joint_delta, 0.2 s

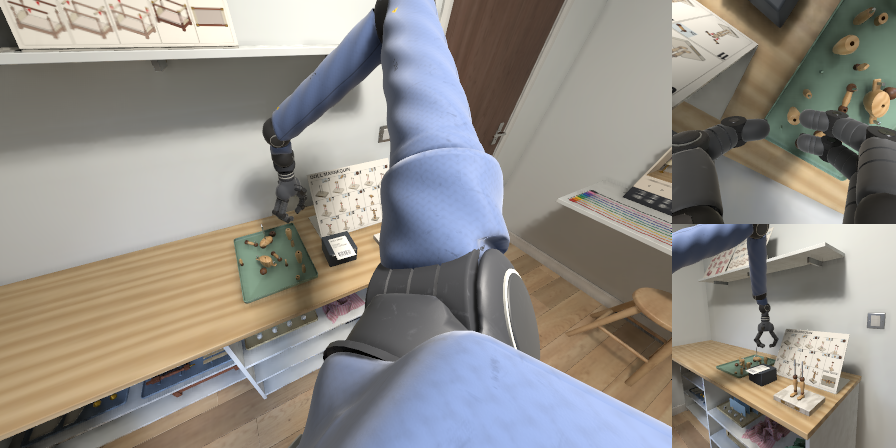R joints -39 130 8 105 -47 19 42, 669 -600 141, -1 -1 -100, 3 100 -1, 31, tips 0 -27 159, 15 26 160, -15 26 160. Torso joints 720. Base. Head -56 40. Camera 103 -79 725, 43 -63 -65, -83 -56 0

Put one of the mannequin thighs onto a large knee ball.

R436510531477530481515501t500500499i500500499m500500500 B500500500 E501500
